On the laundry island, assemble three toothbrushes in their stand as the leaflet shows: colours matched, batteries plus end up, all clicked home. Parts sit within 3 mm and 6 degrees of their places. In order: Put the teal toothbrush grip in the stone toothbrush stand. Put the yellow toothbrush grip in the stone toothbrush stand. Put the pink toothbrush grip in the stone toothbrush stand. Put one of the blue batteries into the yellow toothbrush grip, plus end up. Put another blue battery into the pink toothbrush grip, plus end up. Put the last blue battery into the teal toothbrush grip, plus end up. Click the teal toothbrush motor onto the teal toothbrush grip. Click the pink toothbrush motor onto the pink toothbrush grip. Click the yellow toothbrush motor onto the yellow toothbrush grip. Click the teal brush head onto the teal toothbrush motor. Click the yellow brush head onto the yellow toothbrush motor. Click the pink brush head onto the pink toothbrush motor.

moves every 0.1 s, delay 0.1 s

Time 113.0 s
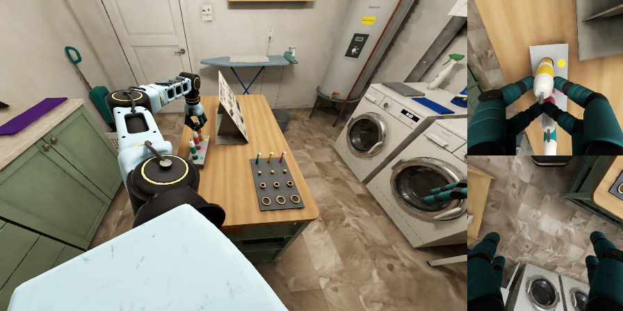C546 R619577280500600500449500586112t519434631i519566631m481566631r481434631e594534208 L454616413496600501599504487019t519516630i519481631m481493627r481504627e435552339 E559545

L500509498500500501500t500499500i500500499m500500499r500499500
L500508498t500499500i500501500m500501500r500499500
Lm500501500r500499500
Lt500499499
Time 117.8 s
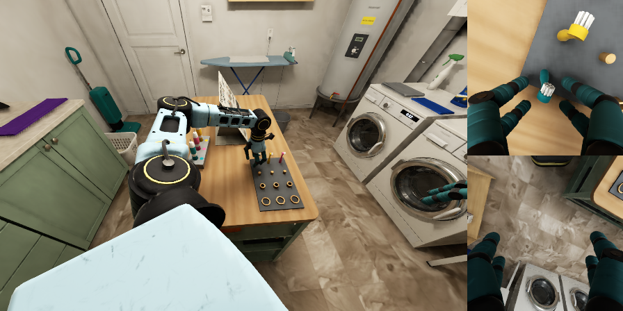C546 R619578280500600500449500586112t519434631i519566631m481566631r481434631e594534208 L525640377500600499547500412041t519528631i519472631m481472631r481528631e458561348 E559545

hold
hold
hold
L499499499t500488500i500511500m500511500r500488500
hold
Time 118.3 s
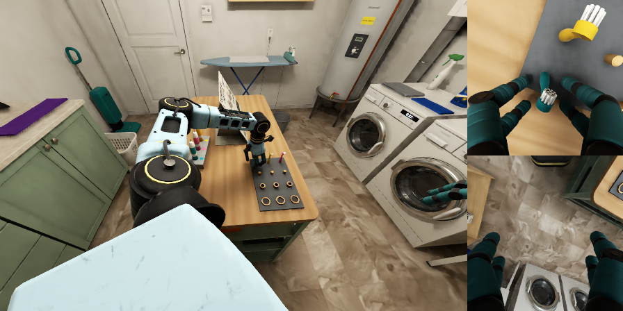C546 R619578280500600500449500586112t519434631i519566631m481566631r481434631e594534208 L525641377500600500547500412040t519528631i519472631m481472631r481528631e458562348 E559545

Lt500488500i500512500m500512500r500488500
Lt500495500i500511500m500510500r500493500
Lt500495500i500505500m500505500r500495500
Lt500496500i500505500m500505500r500495500
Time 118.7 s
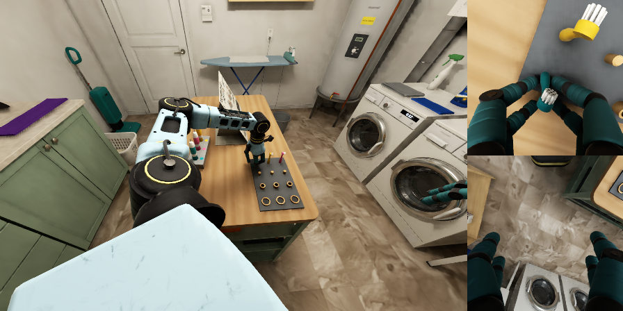C546 R619578280500600500449500586112t519434631i519566631m481566631r481434631e594534208 L525641377500600500547500412013t519515631i519486631m481486631r481515631e458562348 E559545

Lt500497499i500504499m500504499r500495499
L499496499t500493497i500513495m500512495r500488495
L499490499t500488494i500519490m500518491r500482491
L498482499t500490495i500517492m500513493r500487493
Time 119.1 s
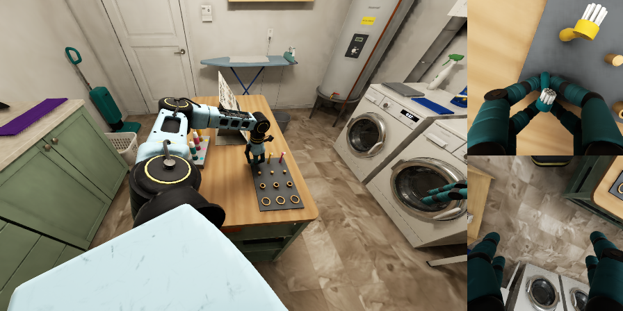C546 R619578280500600500449500586112t519434631i519566631m481566631r481434631e594534208 L525641377500600500547500412007t519512630i519488631m481493629r481507629e457561348 E559545

L491469499500501500500t500490496i500516493m500510495r500490495
L481459499i500515494
L465456500500502500500i500516493
L453459501500502500500
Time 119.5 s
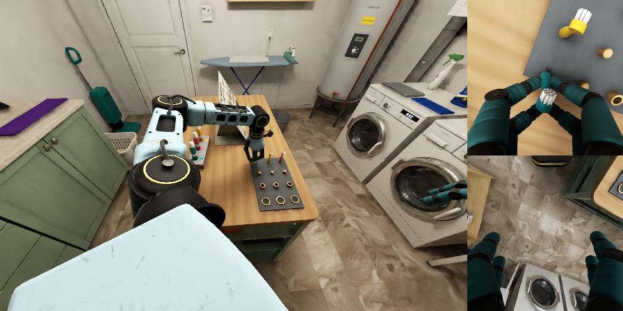C546 R619578280500600500449500586112t519434631i519566631m481566631r481434631e594534208 L521631377500600500546500411007t519511630i519489631m481494628r481506628e450558346 E559545

L443465501500503500500e455487481
L439470502500503501500i500515493m500509496r500491496e454489477
L436473502499503501500t500491497e456491473
L436475502499503501500
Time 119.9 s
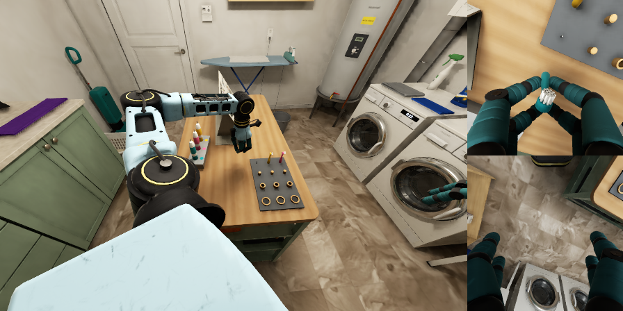C546 R619577280500600500448500586112t519434631i519566631m481566631r481434631e594534208 L503618378501600501543501410007t519511630i519489631m481494628r481506629e435553339 E559545

L435476501499503501500i500514494
L435476501500503501500m500508496r500492496
L434476501500503501500t500492497i500513495m500507497r500493497
L435476502500503500500t500493497i500512495m500506497r500494497
